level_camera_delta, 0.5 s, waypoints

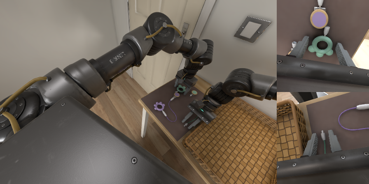R 250 517 196, -48 82 -32, -56 0 83, 29. L 276 519 428, 0 100 0, -54 0 84, 70. Base. Camera 533, 0 79 61, 100 0 0

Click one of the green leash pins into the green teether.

R500499500500500500471 L500500500500501500454 B500500500
